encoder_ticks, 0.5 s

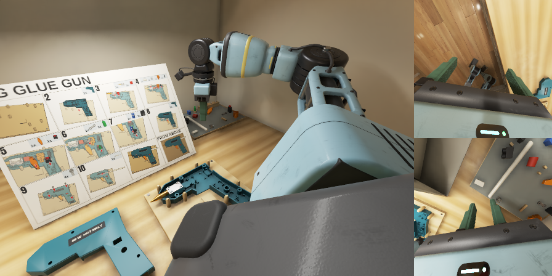R joints 56 105 -15 91 105 -94 -17, 402 -618 91, 0 0 -100, 26 -97 0, 32. L joints 150 53 -83 112 -68 107 -92, 456 252 166, 0 0 -100, 41 -91 0, 110. Torso joints 230. Base. Head -70 34. Camera 197 -84 368, 28 -78 -55, -94 -34 0
2682,3245,1882,3086,3239,980,1849,32,3751,2652,1102,3327,1279,3264,998,110,230,0,0,2048,1249,2429

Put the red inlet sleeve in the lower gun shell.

2266,3300,2156,2822,3312,1043,1796,32,3750,2652,1101,3326,1278,3263,998,110,231,0,0,2048,1249,2429
